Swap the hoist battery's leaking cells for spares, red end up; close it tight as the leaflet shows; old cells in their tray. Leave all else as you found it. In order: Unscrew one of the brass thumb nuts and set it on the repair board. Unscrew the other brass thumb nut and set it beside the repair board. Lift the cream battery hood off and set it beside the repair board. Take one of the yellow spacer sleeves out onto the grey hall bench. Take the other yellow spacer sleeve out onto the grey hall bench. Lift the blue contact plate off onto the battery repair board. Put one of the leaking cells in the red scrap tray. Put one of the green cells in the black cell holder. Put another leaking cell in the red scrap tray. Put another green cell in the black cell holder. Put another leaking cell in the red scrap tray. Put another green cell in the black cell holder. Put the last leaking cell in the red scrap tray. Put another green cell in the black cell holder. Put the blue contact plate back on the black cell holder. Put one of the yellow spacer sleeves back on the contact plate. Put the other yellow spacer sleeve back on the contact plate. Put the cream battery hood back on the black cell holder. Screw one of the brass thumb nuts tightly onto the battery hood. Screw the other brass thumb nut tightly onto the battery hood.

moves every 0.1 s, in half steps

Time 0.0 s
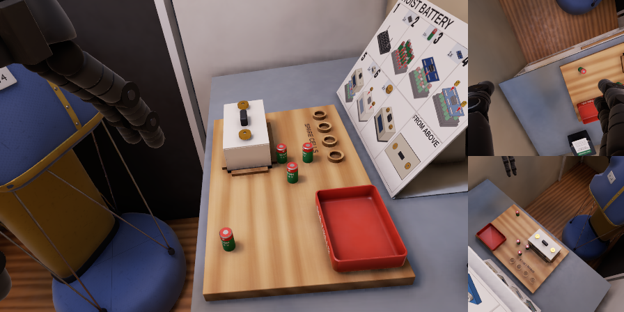C539 R459546296500600500541500591153t500408677i515590678m485590678e349439286

R499498504
B500500503
R499496502 B498500510
B496500520
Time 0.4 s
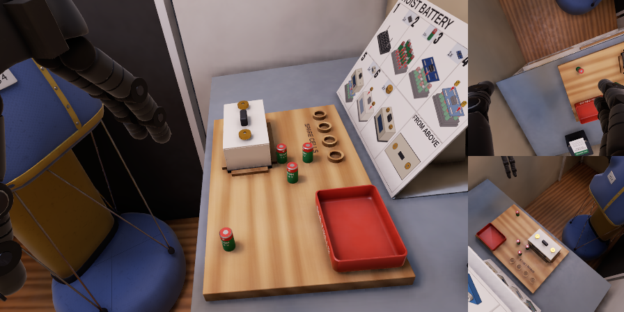C539 R461546298500600501540500592153t500408677i515590678m485590678e351439286

B495500529
B494499538
R499498504 B492499548
B491499556
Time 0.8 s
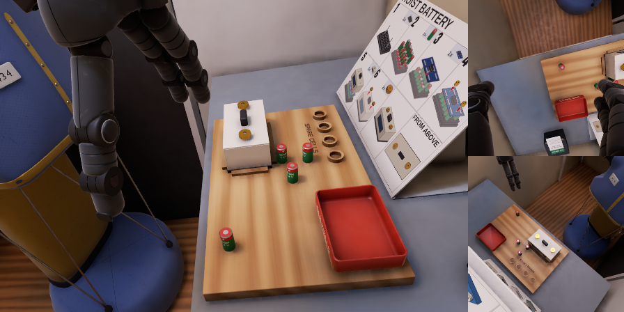C539 R475546318499600500527500596153t500408677i515590678m485590678e365439291

B490499563
B489499568
B488499573
B487499577
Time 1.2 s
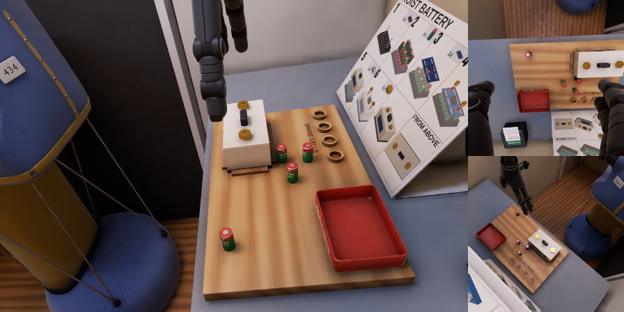C539 R492546354499600500506500600153t500408677i515590678m485590678e390439303

B487499580
B487499579
B487499580
B487498579
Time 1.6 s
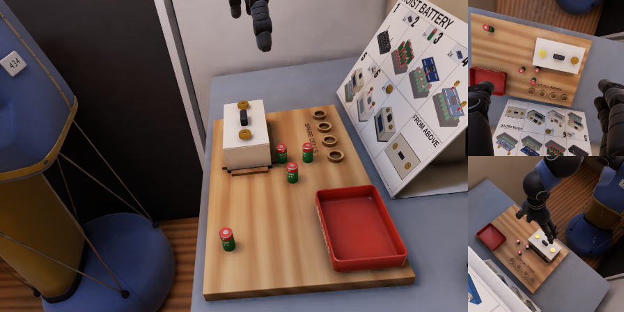C539 R502546397499600500482500598153t500408677i515590678m485590678e415439323

B488498574
B488499571
B489500565
B490499559
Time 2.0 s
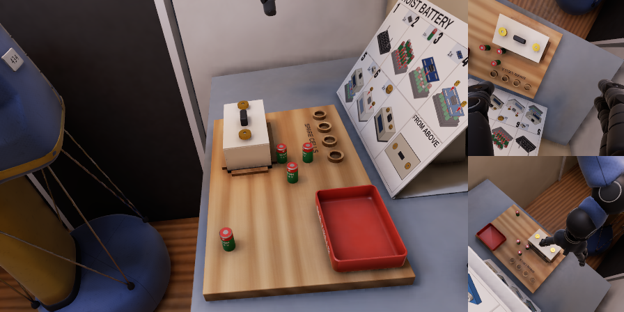C539 R502546435499600500462500592153t500408677i515590678m485590678e433439346

B492499551
B493500543
B495500533
B496499524
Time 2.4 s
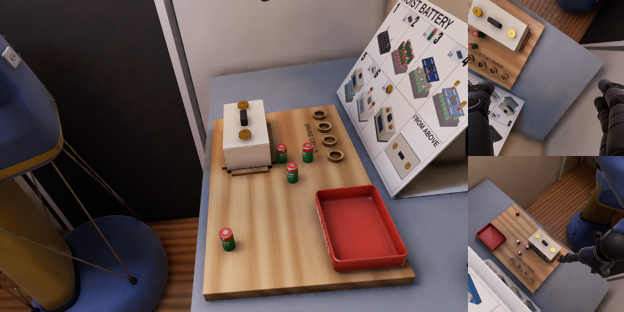C539 R498546457499600500451500587153t500408677i515590678m485590678e441439361

B498500513
hold
hold
hold
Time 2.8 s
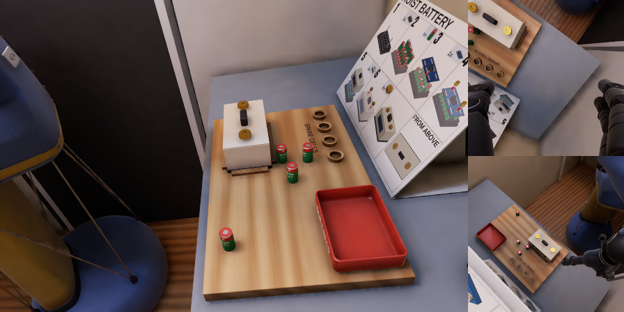C539 R498546459499600500450500586153t500408677i515590678m485590678e442439364

R497508482500504500500t500502500i500498500m500498500e517522478
R497520461501510498500t500511500i500489500m500489500e521534455
R500536436501516498500t500512500i500488500m500488500e517538435
R500544421500520500500t500510499i500489499m500489499e510540427
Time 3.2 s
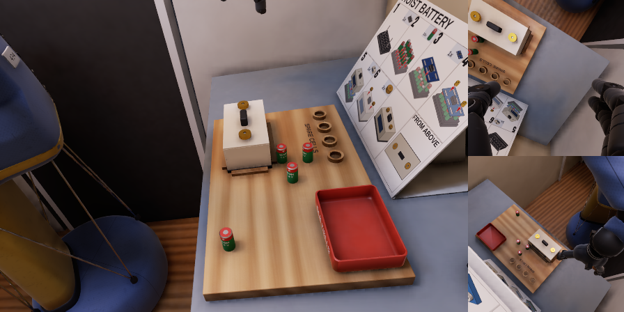C539 R498552449500600500458500591137t500419677i515579679m485579679e445444355

R501550411500524500500t500508499i500490499m500490499e509546420
R501554408500524500500t500507500i500489500m500489500e506548417
R499556406498524499500t500506500i500488500m500488500e503552418
R500554405498524499500t500506500i500488500m500488500e497550421
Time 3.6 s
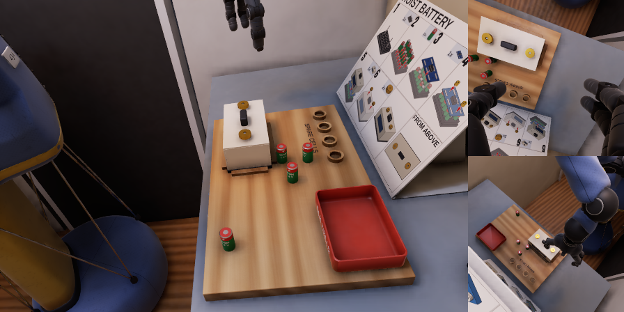C539 R499565428500600501475500597116t500428677i515566678m485566678e445454336

R500554405498524499500t500507500i500488500m500488500e488542426
R501554408498524499500t500508500i500488500m500488500e477524438
R499550412497524500500t500509500i500488500m500488500e475518446
R499542422499520502500t500509500i500488500m500488500e482528447
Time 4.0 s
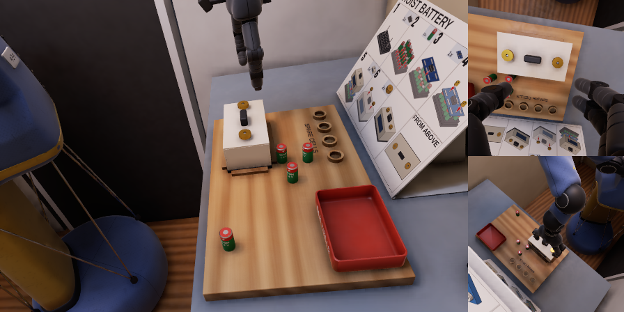C539 R499577408500600500493500600092t500437677i515551678m485551678e440460321

R499532441500514500500t500509500i500488500m500488500
R500522460498510499500t500509500i500488500m500488500
R497508482t500509500i500488500m500488500
R497500497t500510500i500488500m500488500
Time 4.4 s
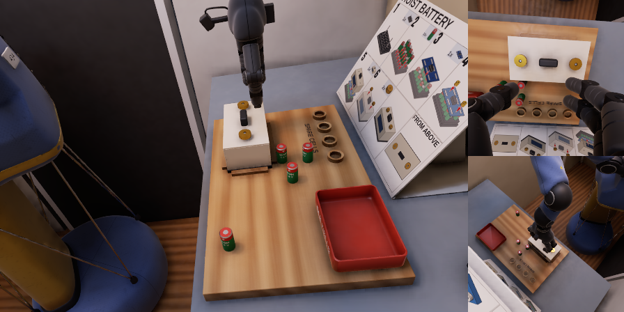C539 R499581401500600500499500600067t500448677i515537678m485537678e438466314

Rt500512500i500488500m500488500
Rt500512500i500495500m500495500
Rt500512500i500495500m500495500
Rt500512500
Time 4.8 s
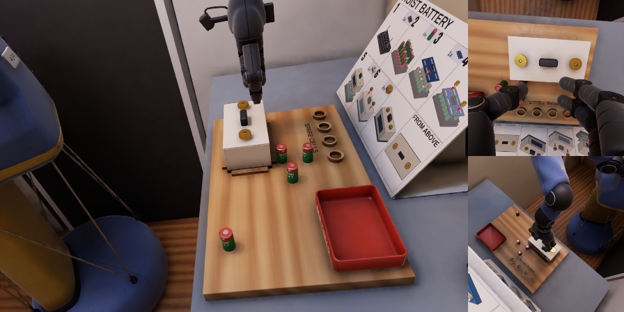C539 R499581401500600500499500600044t500462677i515528678m485529678e438465314

R496496502t500504500i500499500m500499500
R495494503t500510497i500491498m500491498
Rt500505500i500499500m500499500
Rt500512497i500492498m500492498
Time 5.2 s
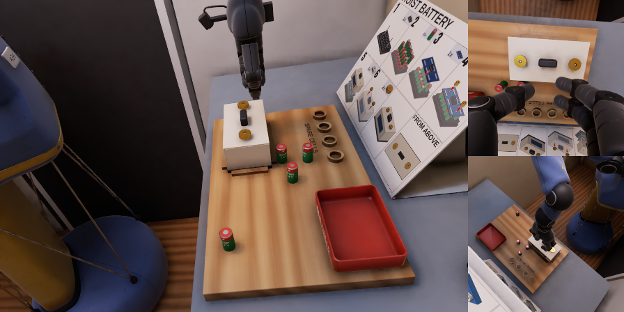C539 R499581401500600500499500600030t500472676i515524677m485524677e438465314

Rt500499501i500503501m500503501
Rt500499501
R495498496500512500500t500498502i500504501m500504501
R491504489500536500500t500500501e494504489
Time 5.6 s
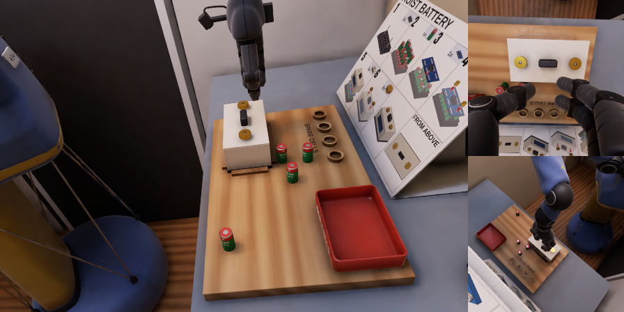C539 R499581400500600500506500600031t500473677i515526678m485526678e438465314

R486510483501560498500e485496487
R483512474501582498500e485512474
R479516469500594500500
R479518469502598501500
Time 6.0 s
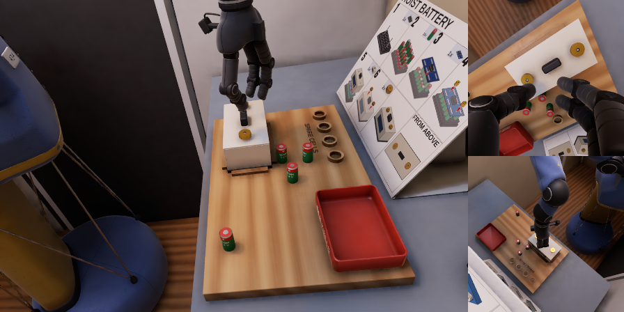C539 R495585394500600500564500577031t500473677i515526678m485526678e435468309

R481518470500598500500
R481518470500598500500
R480518472500598500500
R481518476500578500500e488518477
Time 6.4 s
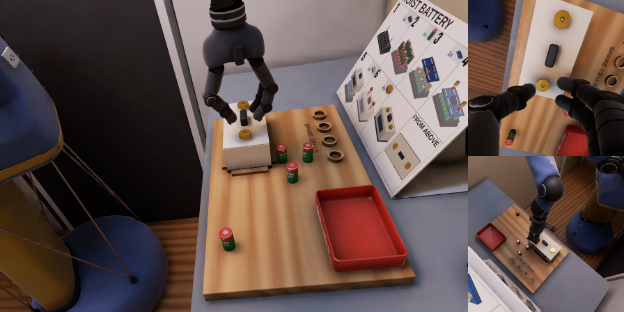C539 R491590388500600501599500515031t500473677i515526678m485526678e433477300

R488516484500552500500e488496492
R492510493500528500500e494496498
hold
hold
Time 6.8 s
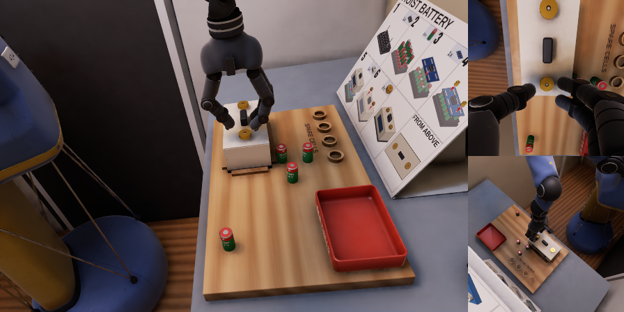C539 R490592386500600500600500497031t500473677i515526678m485526678e431476299

hold
R496506502t500501500i500499500m500499500
R494516500497498500500t500504499i500498500m500498500
R494522500t500501500i500500501m500500501
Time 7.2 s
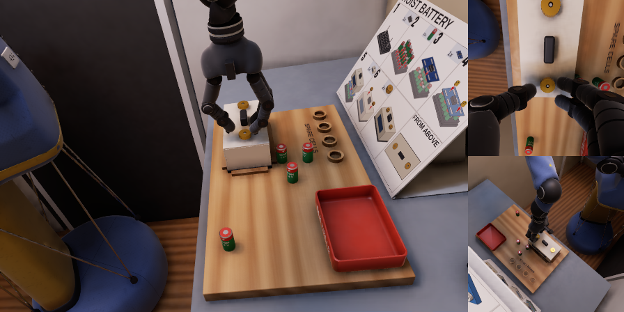C539 R490595386500600499600500498028t500475676i515525678m485525678e432476300

R497520500500500500500i500499500m500499500
R497518500
R497514500
R499508502
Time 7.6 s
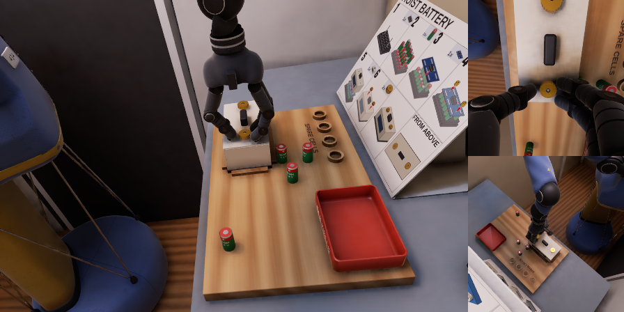C539 R490599386500600500600500498028t500474676i515525678m485525678e434478300

hold
hold
Rt500504500i500496500m500496500
Rt500505500i500495500m500495500
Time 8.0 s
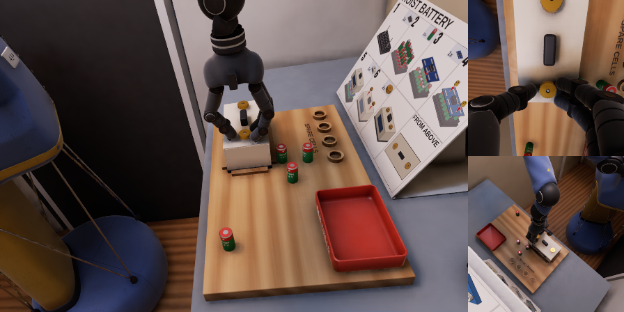C539 R490599386499600500600501498025t500475677i515523678m485523678e434478300

Ri500495500m500495500
Rt500505500i500495500m500495500
Rt500502499i500498499m500498499
Rt500507497i500495498m500495498
Rt500512495i500491496m500492496
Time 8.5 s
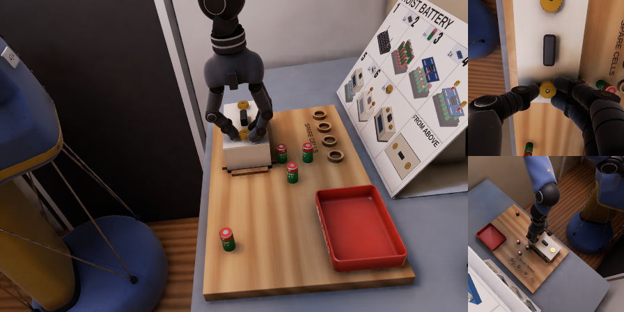C539 R490599386500600500600500498017t500479676i515519678m485518677e434478300

R496498502t500513495i500490496m500491497
Ri500490497
hold
hold
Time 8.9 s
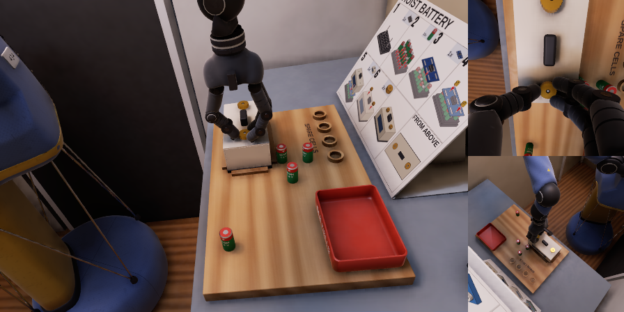C539 R490599386500600500600500498015t500481675i515519677m485517677e434478300

R497498500500476500500
R497498500500448500500
R498498499498426499500
R498498499498414499500
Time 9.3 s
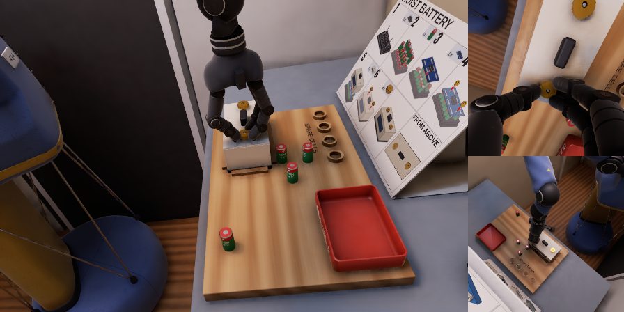C539 R490599386500600500592500539012t500482675i515519677m485515677e434477300

R497498500499406502500
R499498502499406502500i500489496m500496498
R499498502500406500500
R497498500500406500500
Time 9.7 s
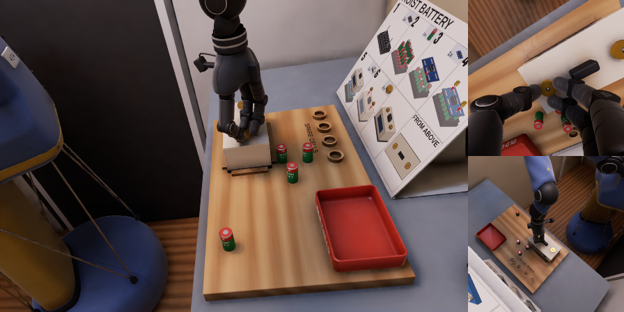C539 R491598385500600501545499589011t500483675i515519678m485512675e432474301

R496502502497404500500
R496504502496404499500t500507498i500491497m500501501
R496504502497404500500t500503500i500492498m500505503
R496504499497404500500t500500501i500493498m500510504
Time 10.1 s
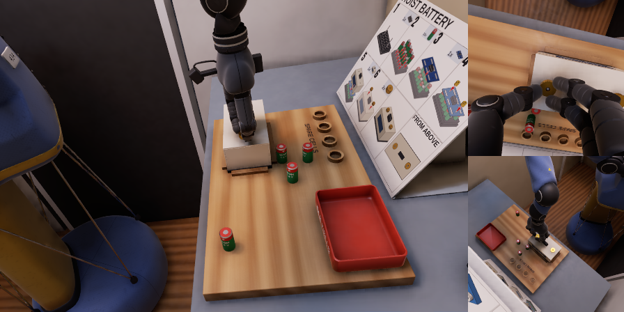C539 R492598386500600500475500597010t500483675i515519678m485510675e432470304

R497506500497404500500
R496506502497402500500
R497506500499402502500
R496506499499402502500e500484516
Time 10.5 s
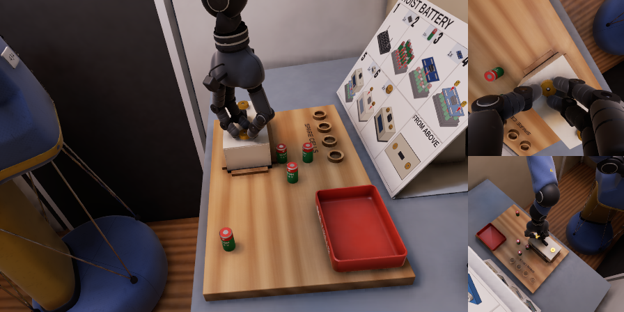C539 R492598386500600500417500555011t500483675i515520678m485512675e431466307

R496506499499404502500
R496508499498404499500
R496508499498402499500
R496506499497402500500
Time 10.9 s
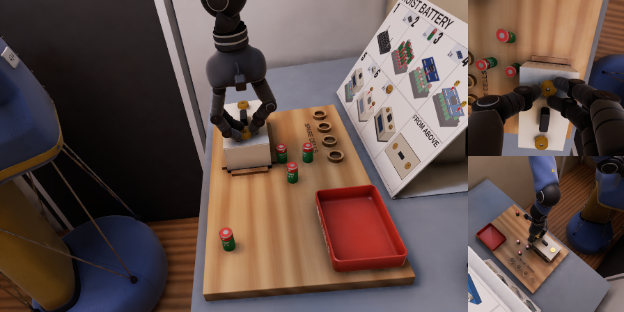C539 R492598387500600500401500485011t500483676i515519678m485512675e430461310

R497508500497402500500
R497508500500402500500e501484517
R497508497500402500500
R497508497498402499500
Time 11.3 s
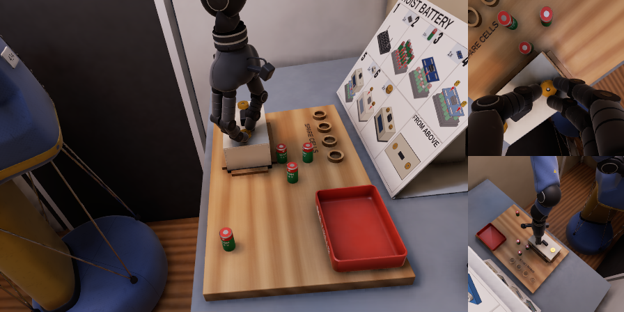C539 R491598387500600500437500422011t500483676i515519678m485512675e429455315

R498508499498404499500
R498508499500404500500
R498508499500404500500i500496499m500503502
R498508499500404500500
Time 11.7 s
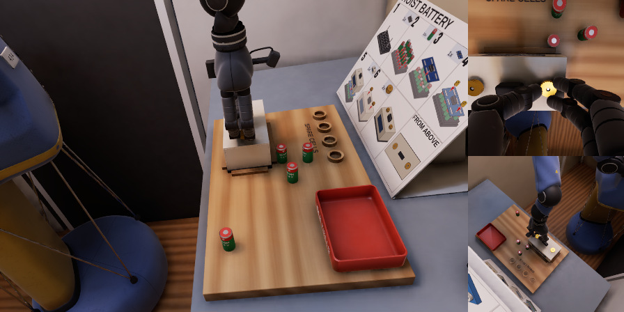C539 R490598387499600499505499400011t500483676i515520678m485512675e428451319

R497508500500402500500
R497508500501402498500e497484519
R497508500501404498500i500496499e498486517
R499508502500414500500i500498500m500501501e509518484
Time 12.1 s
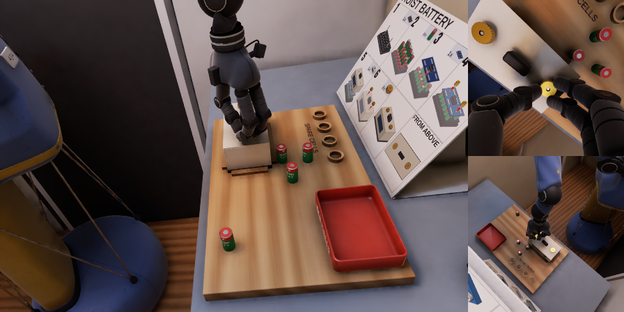C539 R490598387500600499570500429011t500483676i515520678m485512675e427446324

R499508502500432500500t500499500i500501500m500501500e512532471
R499508502501460498500t500498500i500502500m500502500
Rt500497500i500503500m500504501
R498506506500498500500t500496500i500504500m500506502
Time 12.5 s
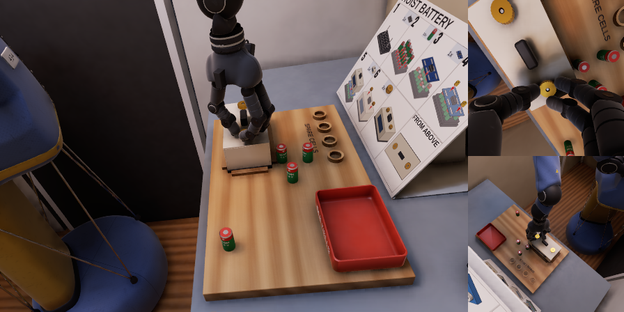C539 R490598386500600499586499448015t500480676i515522678m485512673e427449321

Rt500494500i500505500m500511504
R499504504t500494501i500503500m500515506
R499502504503518500500m500517507
R499496502503544500500m500514505
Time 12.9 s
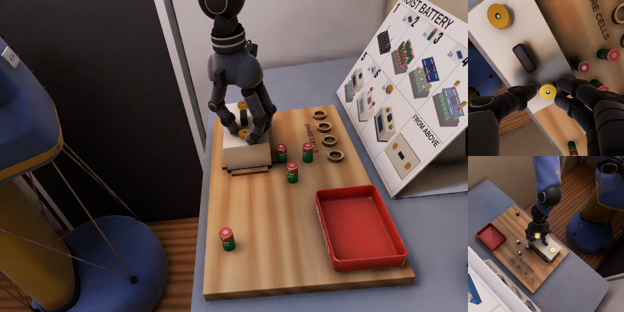C539 R490599387500600500580500440029t500474676i515525678m485525678e428449320

R498494499500568500500m500504501
R497494500500586500500
R499492502500598500500m500498499
R500490500500598500500m500497499
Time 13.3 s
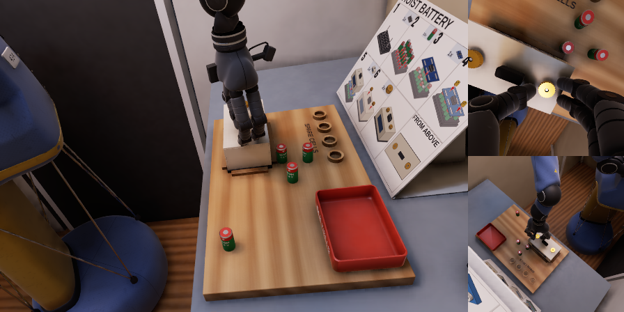C539 R491598387500600500528500404030t500474676i515525678m485528679e428453317

R500490503500596500500
R500492503500598500500
R500496503498596499500
R499498502498596499500
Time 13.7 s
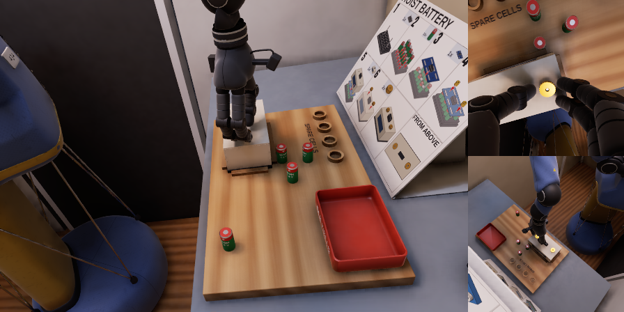C539 R491597387500600499456499410030t500473677i515525678m485526678e429457313

R498498499500598500500
R498496499501596498500
R498496499501596498500
R500498500500598500500
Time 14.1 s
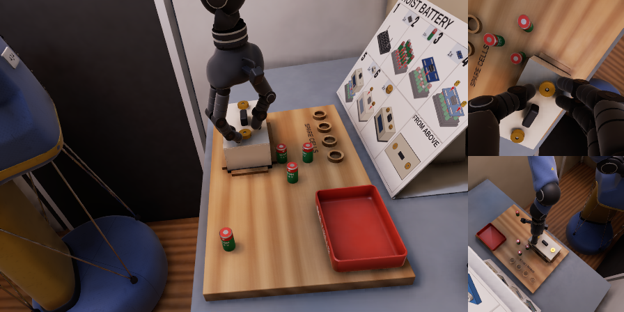C539 R491597387500600500411500455030t500473677i515525678m485526678e430462309

R498498499500598500500
R498498499500598500500
R496496499500596500500
R496496499500598500500
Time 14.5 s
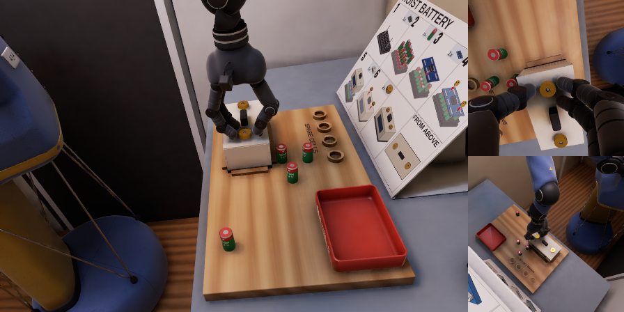C539 R491597386500600500407500536030t500473677i515525678m485526678e431467305

R496498499500596500500
R497498500500596500500
R497498500500598500500
R496496499500596500500
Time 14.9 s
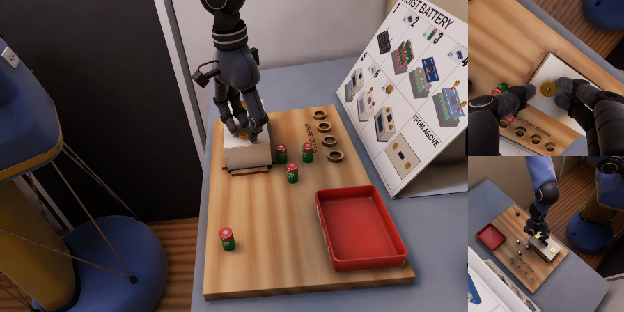C539 R491597386500600500455500589030t500473677i515525678m485525678e432471303

R496498502500596500500
R496498502500592500500
R494498500500594500500
R494496500500592500500
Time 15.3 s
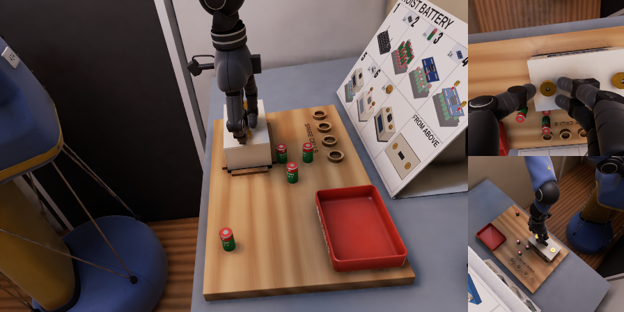C539 R491597386500600500524500597030t500473677i515525678m485525678e433475301

R496498502500592500500
R497500503500594500500
R496502502500594500500t500504500i500497500m500496500
R496502502500594500500t500505500i500496500m500495500
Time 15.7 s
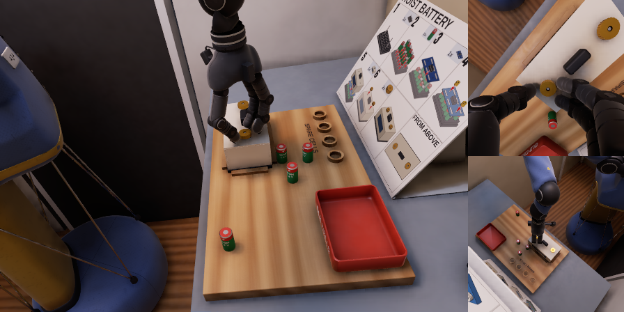C539 R490598386500600500582501558027t500475677i515524678m485524678e434478299

R496502502500594500500t500505500i500496500m500495500
R496502505500584500500t500505500i500496500m500495500e502494504
R496504505501570498500t500504500i500496500m500496500e497476516
R496502502t500501500i500501500m500499500
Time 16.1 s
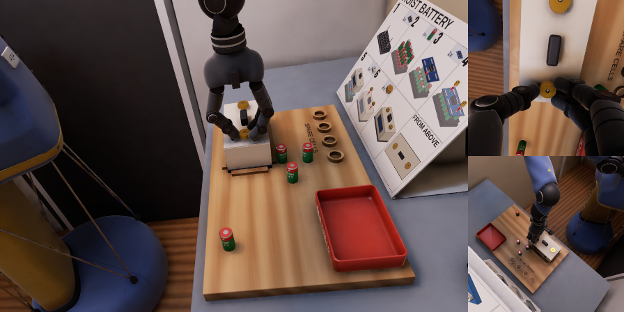C539 R490599386500600499600500504017t500480677i515519678m485519678e434476301

R496500499500486500500t500504498i500499499m500498499
R498500499500444500500t500507497i500496498m500496498
R498500499500418500500t500508497i500493498m500494498
R498498499500408500500m500495498
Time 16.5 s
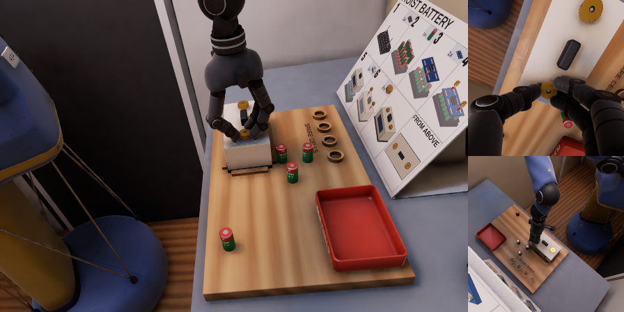C539 R490599386499600500588501547014t500482676i515519677m485518677e433475302

R498498499500406500500i500493498m500494498
R500498500500406500500
R500498500498406499500
R497498500498404499500t500507497m500497499
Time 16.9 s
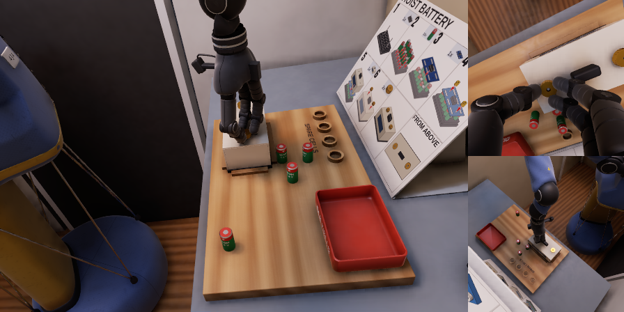C539 R491598385500600501537499593013t500482676i515519677m485514676e432471303

R497502500497406500500
R499502502497408500500m500499500e508500507
R499502502497410500500
R497500500497410500500t500507498i500492498
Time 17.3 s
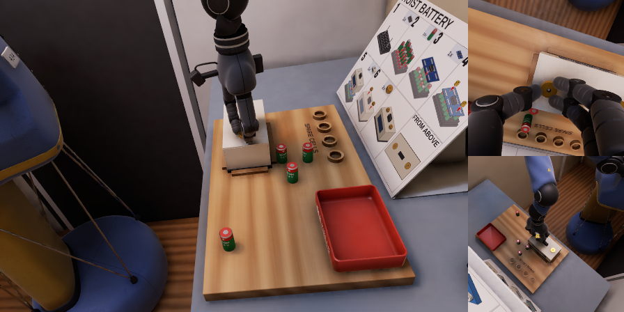C539 R492599386500600500469500595013t500482675i515520677m485515676e432470304

R496500502498408499500
R496502502498404499500t500506498i500491497
R496502502497402500500
R496502502497402500500
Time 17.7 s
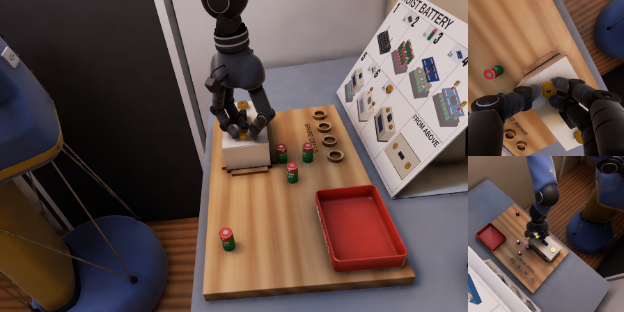C539 R492599386500600500419500559013t500482676i515519677m485515677e431465307

R496502502499402502500
R497500500500402500500
R497502500500402500500
R497502500498404499500
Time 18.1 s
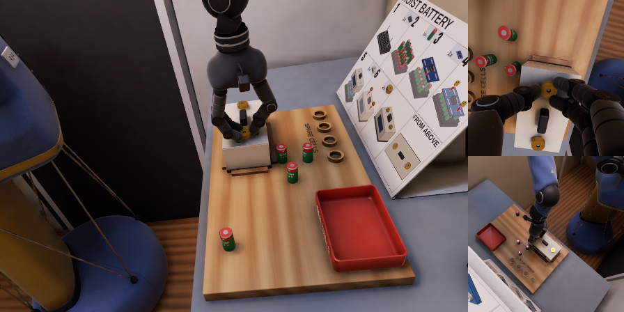C539 R492599387500600500402500479013t500482675i515519677m485515677e431461310

R497502500498404499500e500478521
R497502500498404499500
R496500499500404500500
R496500499500402500500
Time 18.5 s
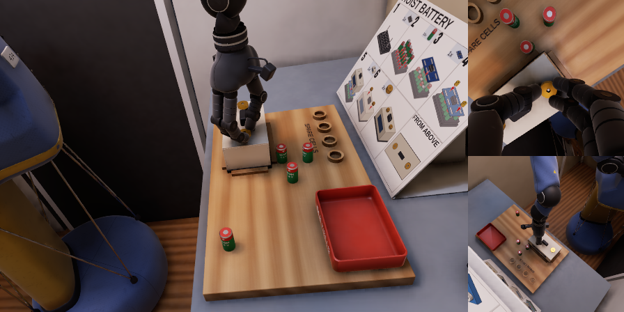C539 R491598387499600500441500419013t500482675i515519677m485515677e430456315

R498502499498402499500
R497502500498402499500
R497502500500402500500
R498502499500402500500
